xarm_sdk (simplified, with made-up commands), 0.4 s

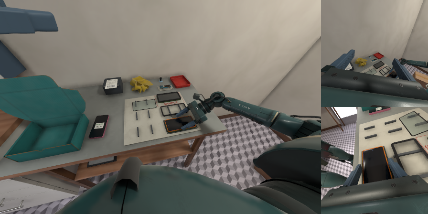R 428 -205 34, 1 82 -57, 100 -1 0, 76. L 354 134 482, 78 -61 -14, -63 -75 -20, 110. Base. Head -13 45. Camera 109 -19 489, 69 -16 -70, -23 -97 0
right.set_servo_cartesian([427.7, -204.6, 33.7, -180.0, -55.0, 89.5])
right.set_gripper_position(586)
left.set_servo_cartesian([354.0, 134.5, 482.2, -124.6, -76.0, -94.6])
left.set_gripper_position(850)
base.move(0.0, 0.0, 0.0)
head.move(-13.1, 44.7)

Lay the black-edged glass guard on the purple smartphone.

right.set_servo_cartesian([428.3, -204.2, 37.7, -180.0, -54.8, 89.3])
right.set_gripper_position(637)
left.set_servo_cartesian([354.0, 134.6, 482.2, -124.6, -76.0, -94.6])
